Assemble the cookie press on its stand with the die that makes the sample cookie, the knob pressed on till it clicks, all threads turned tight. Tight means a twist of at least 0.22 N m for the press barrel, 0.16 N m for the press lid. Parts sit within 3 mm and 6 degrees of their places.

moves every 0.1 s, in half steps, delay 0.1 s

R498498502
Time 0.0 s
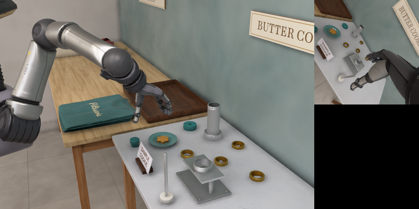C524 R489600457500600500581500559081t513490603i518589604m503590605r489590602e416547488

hold
Ri501500500r500491501
Rm501500500r500464495
Ri502500500m502500500r502446473
Rr502456456
Rr502480460
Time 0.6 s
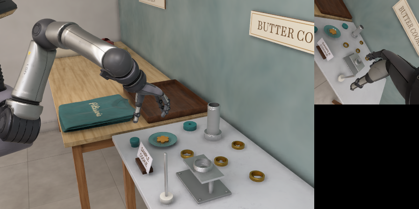C524 R489600457500600500581500559081t513490603i519589604m505590605r490543588e415547488

hold
hold
Rr500500497
hold
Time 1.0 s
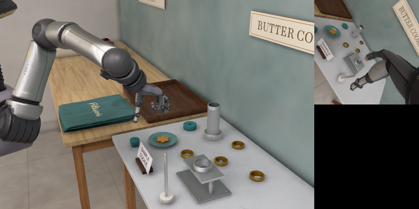C524 R489600457500600500581500559081t513489603i520589604m505590605r491534556e415547488

R498500502r500500499
Re504490500
Re506482500
Re506474500
Re508472500
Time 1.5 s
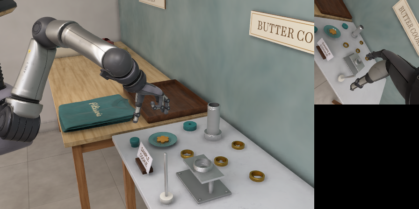C524 R489600457500600500581500559081t513489603i520589604m505590605r491534555e416545488

R498500500e510468500
Re512462498
Re514458499
Re514454497
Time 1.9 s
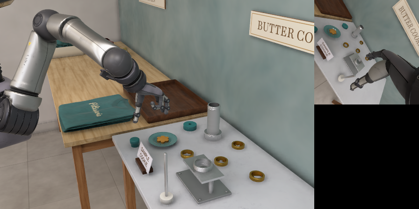C524 R489600457500600500581500559081t513489603i520589604m505590605r491534555e418539488

Re516454497
Re518454497
R498500502e518454495
Re520454495
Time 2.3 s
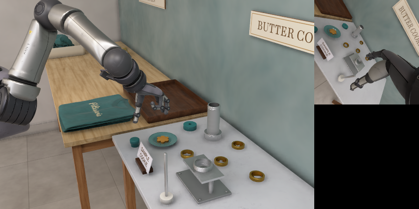C524 R489600457500600500581500559081t513489603i520589604m505590605r491534555e420531487

Re520454493
Re522454493
Re522454491
Re524456491
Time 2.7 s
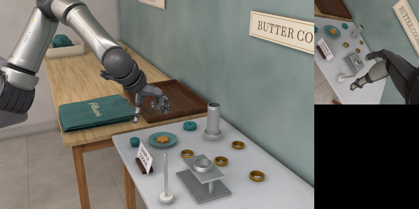C524 R489600457500600500581500559081t513489603i520589604m505590605r491534555e424523486

Re524458491
Re520464491
Re518470493
R498496502e514476495
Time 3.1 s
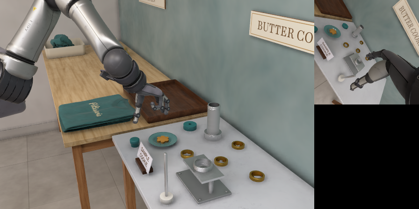C524 R489600457500600500581500559081t513489603i520589604m505590605r491534555e428517485

Re512482496
hold
hold
hold
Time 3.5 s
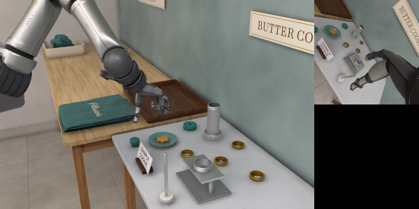C524 R489600457500600500581500559081t513489603i520589604m505590605r491534555e429515484

hold
B502496496
B509486486
B517472472
B524461461
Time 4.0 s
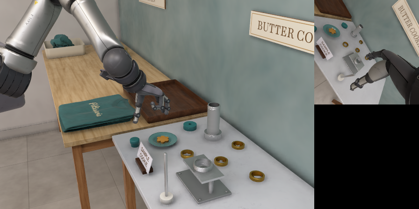C524 R490599453500600500582500557081t513489603i520589604m505590605r491534555e435515479

B526456457
B525458460
B519468468
B511483482
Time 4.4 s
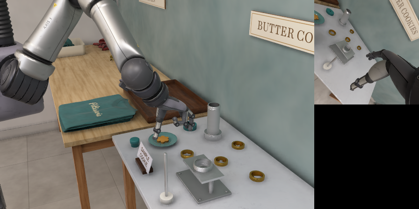C524 R507601427499600500588500547081t513489603i520589604m505590605r491534555e452515462

B508494492
B516497492
B532494485
B546490479
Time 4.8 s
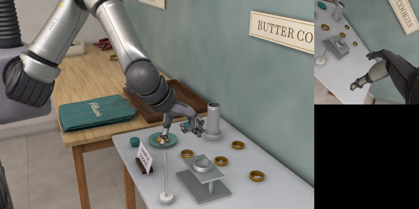C524 R509599424501600500590499544081t513489603i520589604m505590605r491534555e459514461

B554488475
R510504500 B553488475
B546490478
B533492484
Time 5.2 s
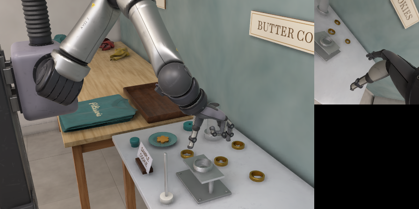C524 R530601419499600500593501538081t513489603i520589604m505590605r491534555e479515460

B516496492
hold
hold
hold
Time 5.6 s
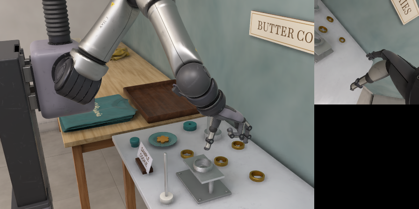C524 R534600417500600500593500536081t513489603i520589604m505590605r491534555e483514460

hold
hold
hold
hold
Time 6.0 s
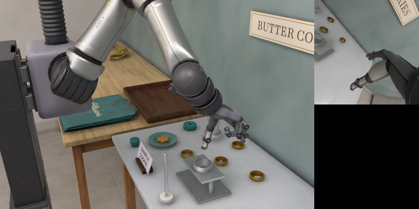C524 R534600418500600500593500536081t513489603i520589604m505590605r491534555e483515460

hold
R496508517
R494518536t500501500i500498500
R491534568i500499501m500498500
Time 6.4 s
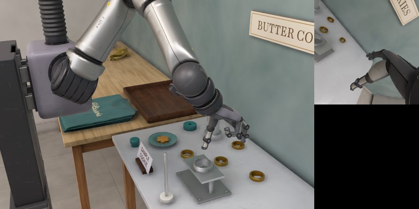C524 R533601419500600500593500536081t513489603i520589604m505590605r491534555e483515461

R487544595t500502501i500498501m500497500
R482554619
R480560634t500503501i500498501m500497500e469500554
R477560641e463490535
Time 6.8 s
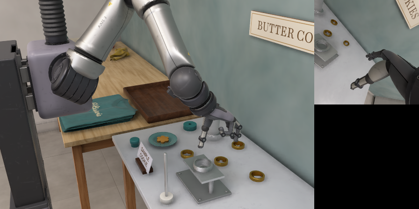C524 R532608434500600500593500536081t513491604i520587605m505587605r491534555e480516471

R478558643t500503501i500498500m500498500e463482517
R478556643t500507501m500498500e474486510
R478556645t500502500m500498500e483496516
R479556647t500505501i500499500m500497500e492508528
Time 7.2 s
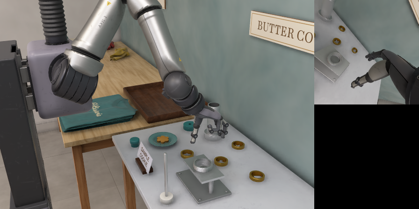C524 R528619458500600500593500536075t513497605i520584605m505584605r491534555e475514474

R479554638t500513501i500493501m500492500r500500498e500518535
R484538598500502500500t500499500i500499500m500499500r501500500e512508506
R490520554m500502500r500500501e521496466
Rr500500501e526486436
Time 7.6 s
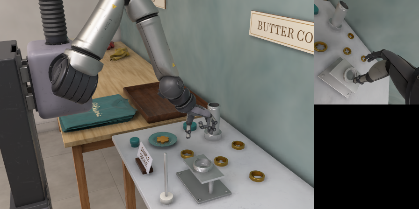C524 R525627479500600499594500535066t513502606i520581606m505580605r492534555e476515476

Rt500496499e528488426
Re526490424
Re524494427
R496510526t500502500i500499500m500498500e523506468
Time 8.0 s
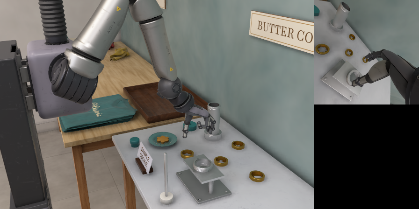C524 R525627479500600500594500535074t513496605i520583605m505583605r492534555e480514464

R489532568t500509501i500495501m500495500r500500499
R484554608t500504500i500498500m500498500r500500499
R481570632t500514501i500493501m500493500r500500498
R480582634t500498500i500501500m500499500r500500501e510578615
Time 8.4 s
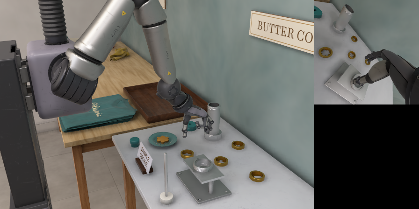C524 R524633490500600500594500535065t513502605i520580606m505580605r492534555e482520475

R479592624t500506500i500497500m500495500r500500499e526588586
R483598603t500494499i500501499m500501500r500500501e543596554
R487600577t500502500i500499500m500497500e554598531
R491586549t500495499i500501499m500502500e552586511
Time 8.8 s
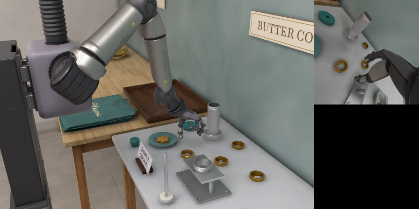C524 R521648511500600499594500535060t513504605i520577606m505576605r492534554e488535488

R496564526r500500501e543566498
R498538509e529542493
R499518502
R498506500
